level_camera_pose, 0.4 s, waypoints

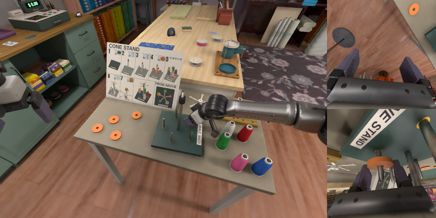R 135 537 441, -37 85 38, -72 0 -70, 51. L -340 272 218, 0 100 0, 94 0 34, 94. Base. Head -20 47. Camera 606, 0 73 68, 100 0 0
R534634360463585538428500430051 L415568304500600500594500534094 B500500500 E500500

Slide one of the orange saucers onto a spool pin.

R534641360463585538428500431046 E501500
